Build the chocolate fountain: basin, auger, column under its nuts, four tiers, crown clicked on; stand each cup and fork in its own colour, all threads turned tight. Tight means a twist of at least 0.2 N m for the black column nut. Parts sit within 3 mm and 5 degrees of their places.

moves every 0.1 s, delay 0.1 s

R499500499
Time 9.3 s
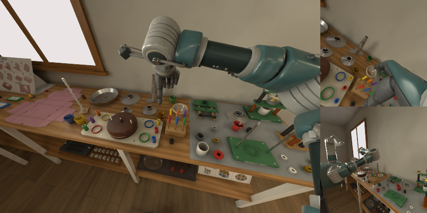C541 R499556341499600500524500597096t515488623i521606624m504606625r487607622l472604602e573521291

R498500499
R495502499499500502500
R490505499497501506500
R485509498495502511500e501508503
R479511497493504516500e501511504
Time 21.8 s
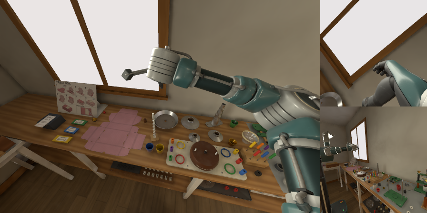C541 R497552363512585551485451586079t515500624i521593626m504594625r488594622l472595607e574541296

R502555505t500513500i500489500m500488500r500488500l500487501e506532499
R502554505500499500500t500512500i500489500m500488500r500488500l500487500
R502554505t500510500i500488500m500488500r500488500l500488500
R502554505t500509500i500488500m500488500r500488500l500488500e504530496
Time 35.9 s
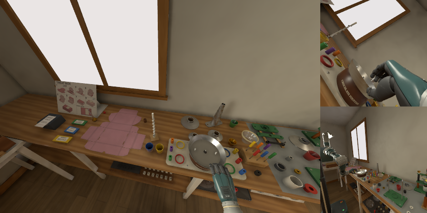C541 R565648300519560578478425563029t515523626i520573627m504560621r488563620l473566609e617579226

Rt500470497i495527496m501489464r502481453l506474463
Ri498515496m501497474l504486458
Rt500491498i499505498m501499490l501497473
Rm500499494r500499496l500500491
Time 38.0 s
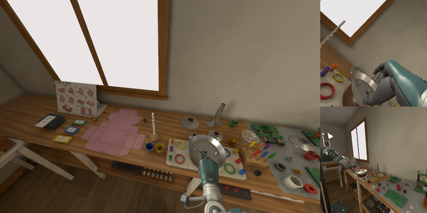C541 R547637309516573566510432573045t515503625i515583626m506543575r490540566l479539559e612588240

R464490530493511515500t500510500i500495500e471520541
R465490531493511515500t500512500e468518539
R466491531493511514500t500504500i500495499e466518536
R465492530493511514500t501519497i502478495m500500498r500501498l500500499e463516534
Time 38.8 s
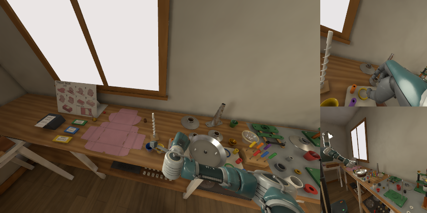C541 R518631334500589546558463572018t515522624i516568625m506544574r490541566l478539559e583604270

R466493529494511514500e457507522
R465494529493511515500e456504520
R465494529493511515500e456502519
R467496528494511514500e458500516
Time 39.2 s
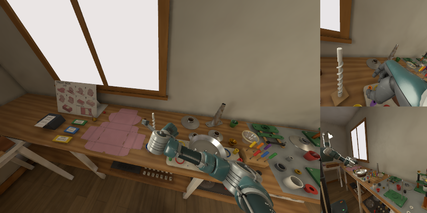C541 R502628347485592537576487563022t515521624i515573625m506543574r490541566l478539560e561607281

R476506520496508510500
R486514511498505506500
R495513503
hold
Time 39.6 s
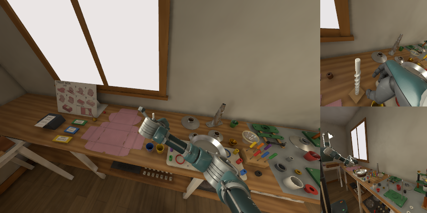C541 R494631354478592533583500555022t515521624i515573625m506543574r490541566l478539560e553608283

hold
hold
R493504508t500503500i500498500
R487509516t500506500i500496500
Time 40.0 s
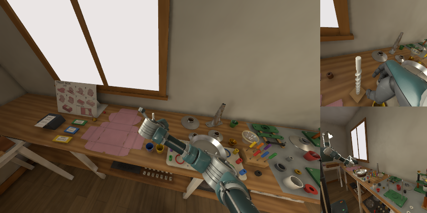C541 R493632355477591534583500555022t515521624i515573625m506543574r490541566l478539560e552608283

R485510519i500496500
R486508517t500504500i500496500e487489512
R490505513500500500500t500504500i500496500e493486512
R494502508i500496500e497489509
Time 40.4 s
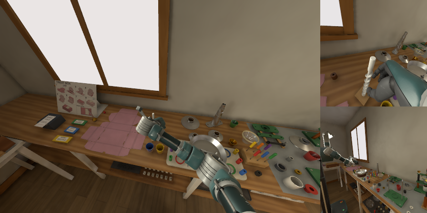C541 R488636362477591534583500555015t515526624i515569625m506543574r490541566l478539560e546606286

R497501503t500504500i500495500e498495504
Rt500504500i500495500
Ri500495500
Rt499504500i500495500
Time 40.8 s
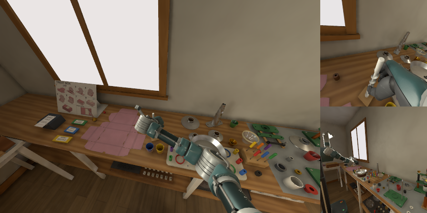C541 R487636364478591534584500555007t516531624i516563626m506543574r490541566l478539560e545603288

Rt499500500i500499500
Rt501506498i501494498m500500499r500500499l501500499
Rt502513496i502488496m500500497r500500497l501500497
Rt502517494i502484494
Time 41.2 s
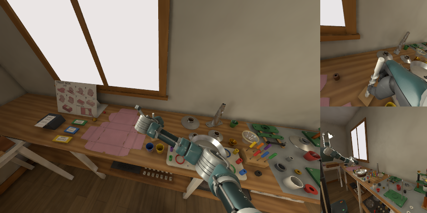C541 R487636364477591534583500555006t515532624i516562626m506543574r490541566l478539560e545603288

R499497499m500500497r500500497l501500497
R499488499i503484494m500500497r500500497l501500498e503490507
R501478498500499500500t502516495m500500497r500500497l501500498e508483511
R512473494m500500497r500500497l500500498e519484508
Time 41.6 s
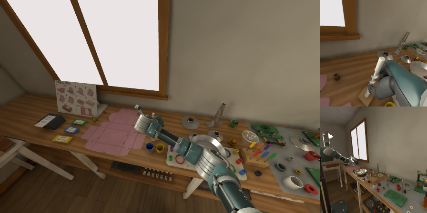C541 R486635364477591534583500555004t515533624i516561625m506544570r490540562l479539556e546602289

R524473488500498500500m500500497r500500497l500500498
R538476483500497500500
R546479479500495500500m500500497r500501497l500501498
R549481477500495500500e553496482
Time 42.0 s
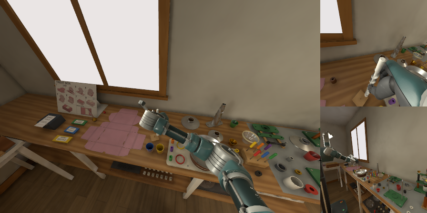C541 R496624360477591533582500557004t515533624i516561625m506544567r490540559l479540554e557598289

R549482477500495500500e552492480
R548482478500496499500m500501498r499501499l500501499e550491476
R548482478499496499500e548491472
R548483477499495500500e547489468
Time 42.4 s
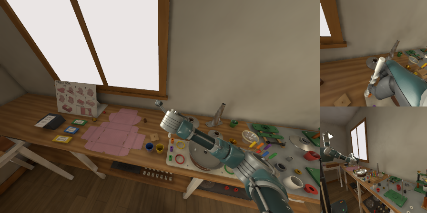C541 R516617351474591532578500563004t515533624i516561625m506544564r490541557l479541552e578596281

R549484477500495500500r500501499l500501499e548487463
R549486477500495500500e546485459
R549489477500495500500e542485454
R550493477500495499500e538487448
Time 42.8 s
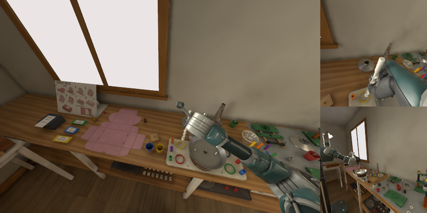C541 R536610342472591530573501568004t515533624i516561625m506545563r490542556l478542551e597591266

R550496477500496499500e536484443
R550499477500496500500e532477441
R547501478500496500500e528472442
R535507484500497500500e518478455
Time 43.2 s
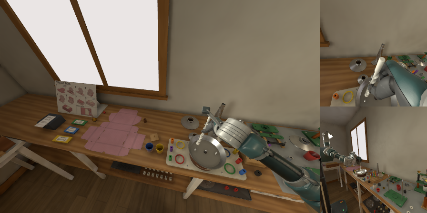C541 R557609333470591528569501573004t515533624i516561625m506545563r490542556l478542551e612584244

R520511490500498500500
R507511496
R501507499
R499504500t504516495r500501500
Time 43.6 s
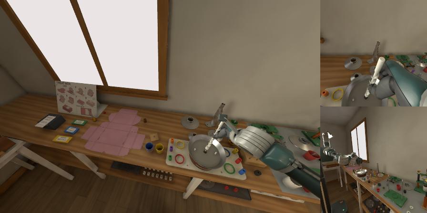C541 R568612329469591527566501575004t515533624i516561625m506545563r490542556l478542551e617578231

R498503499
hold
hold
hold
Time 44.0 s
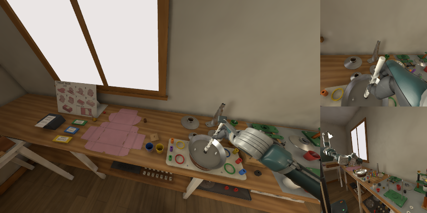C541 R568614329469591527566501575004t517533624i516561625m506545563r490543556l478542551e617578231

R499505499500500498500
R498510499500500497500
R498513499500500497500t501516494
R498511499
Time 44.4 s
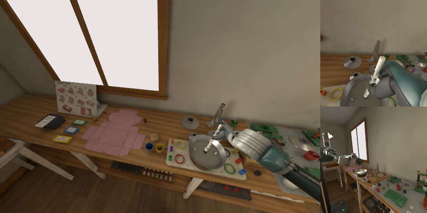C541 R568616328471592526566500575004t517533624i516561625m506545563r490543556l478542551e616579231

R499512499
R499511499
R499507499
R498503499
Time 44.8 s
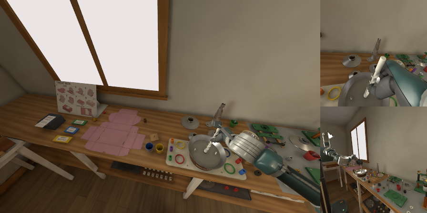C541 R568621328472592527566498575004t517534624i516561625m506545563r490543556l478542551e616581231

R498500499
hold
Rt501512496i501488496
Rt500504499i500496499
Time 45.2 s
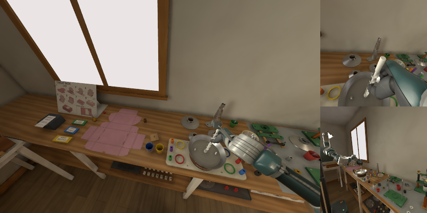C541 R568622328472592527566498575004t517533624i516561625m506545563r490543556l478542551e616581230

Rt500499500i500501500
Rt500499500i500501500
Rt500498500i500502500
Rt500498500i500502500
Rt500494500i500506500m500500502r500499501l500499501
Rt499490500i500509500m500498504r500500503l501497503
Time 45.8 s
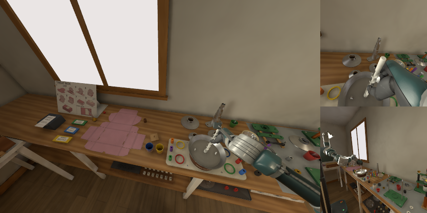C541 R568622328472592527566499575008t517531624i516564625m506545563r490543556l478542551e616581230

Ri499508500m500500506r500498506l501498505
Rm500500506r500499503l500499503
Rt499498500m500500506r500497504l500501504
Rm500500505r500498504l500500503
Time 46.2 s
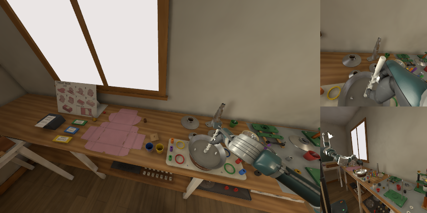C541 R568622328472592527566499575022t516521624i515573625m506544569r490541561l478540555e616581230

R500499498m500500502l500500503
R505495493m500500502
R511489487r500501501l501500501
R513479485r500501501
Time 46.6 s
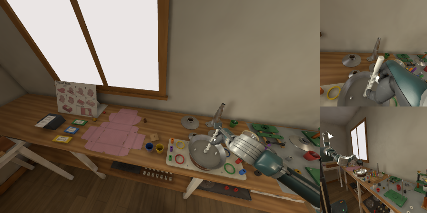C541 R569621327472592527566499575023t515520624i515573625m506544573r490539565l478540558e616580229

R511470488r500501501
R506458494l500499501
R501450498
R498447499
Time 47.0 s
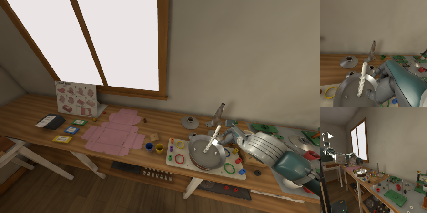C541 R574610323472592527567498575023t515520624i515573625m506543574r490540566l479540559e619572224

R498449499e503485507
R499458499
R499469499
R498484499
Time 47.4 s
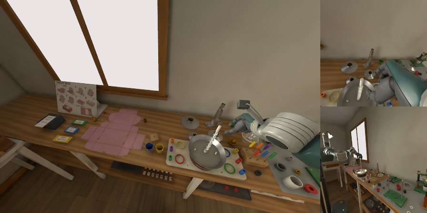C541 R574589323472592527566498575023t515520624i515573625m506543574r490540566l478539560e620566227

hold
hold
hold
hold
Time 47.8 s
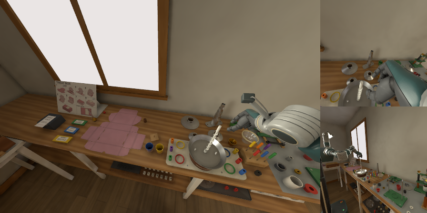C541 R574585323472592527566499575023t515520624i515573625m506543574r490540566l478539560e620566228

hold
hold
hold
B501496500
B502490500
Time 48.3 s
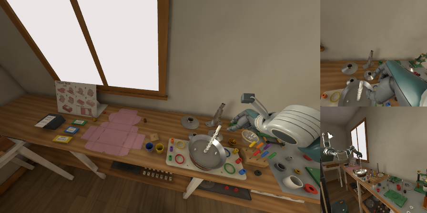C541 R574585323472592527566499575023t515520624i515573625m506543574r490540566l478539560e620566228

B504482500
B506475500
B507469500
B508463501
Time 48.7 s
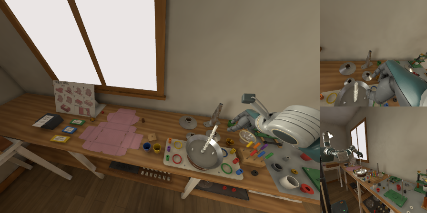C541 R574585323472592527566499575023t515520624i515573625m506543574r490540566l478539560e621566228

B509458501
B511455501
B511452500
R498499500 B511451500
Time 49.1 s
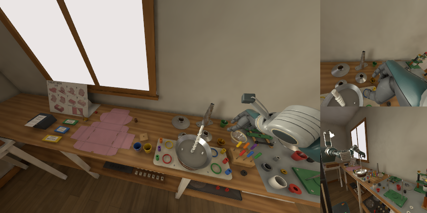C541 R574585323472592527566499575023t515520624i515573625m506543574r490540566l478539560e620566228

B511450501
B512450501
B511451501
B510454500
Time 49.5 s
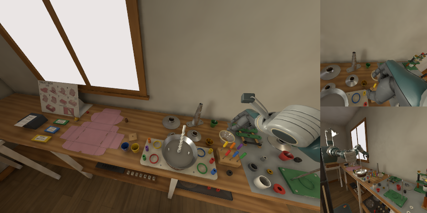C541 R574585323472592527566499575023t515520624i515573625m506543574r490540566l478539560e620566229

B509458500
B509463500
B507469501
B506475501
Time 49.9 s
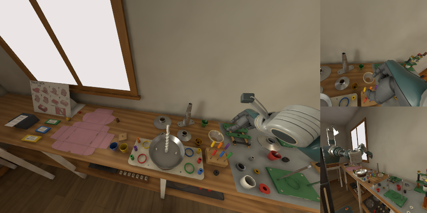C541 R573585323472592527566499575023t515520624i515573625m506543574r490540566l478539560e619566229

B504481500
B503488500
hold
hold
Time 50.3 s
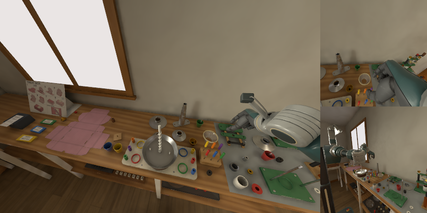C541 R573585323472592527566499575023t515520624i515573625m506543574r490540566l478539560e619566229

hold
hold
hold
hold
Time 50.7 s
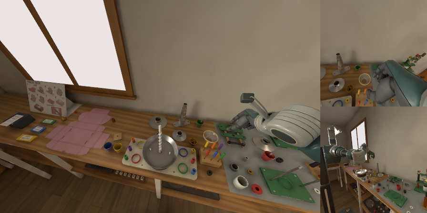C541 R573585323472592527566499575023t515520624i515573625m506543574r490540566l478539560e620566229

hold
hold
hold
R498501499
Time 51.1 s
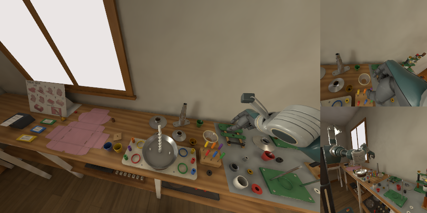C541 R574585323472592527566499575023t515520624i515573625m506543574r490540566l478539560e620566229

R499507499e500506497
R499515499e500514497
R499521499e500519497
R498524500e501520496
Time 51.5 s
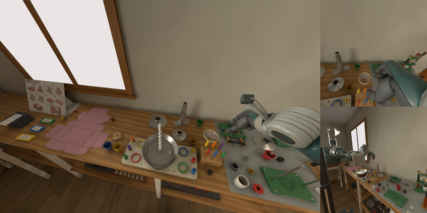C541 R574586323472592526566499575023t515520624i515573625m506543574r490540566l478539560e620566228

R498523499e501520497
R498522499e500522497
R499519499e500519497
R499518500e500517498
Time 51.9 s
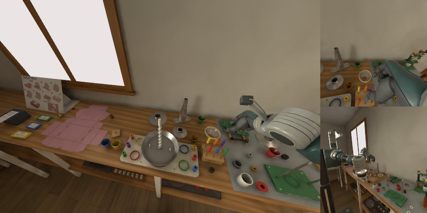C541 R574588323472592527566499575023t515520624i515573625m506543574r490540566l478539560e620566228

R499516500e501517498
R498520499e500520498
R498519499e500519498
R498517499e500517498
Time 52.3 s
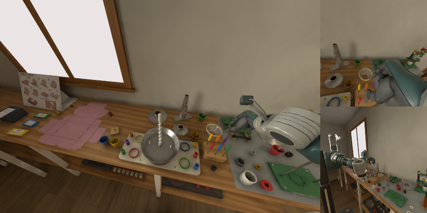C541 R574588323472592527566499575023t515520624i515573625m506543574r490540566l478539560e620565228

R499515499e501516498
R499516499e501518499
R499513499e500518500
hold
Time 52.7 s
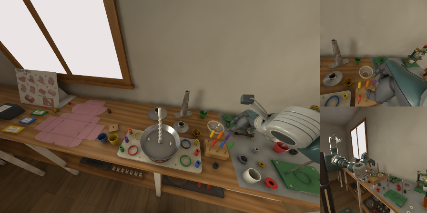C541 R574586323472592527566499575023t515520624i515573625m506543574r490540566l478539560e620565228

R498501500
hold
hold
hold
R494504508502505501500t500497500i500503500
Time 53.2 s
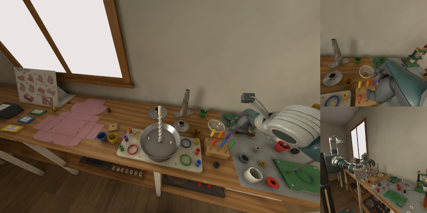C541 R574585323472592527566499575023t515520624i515573625m506543574r490540566l478539560e620566229

R488508519505510502500t500492500i500508500
R482511528507513503500t500487500i500513500
R481512532508515503500
R480513533509516503500
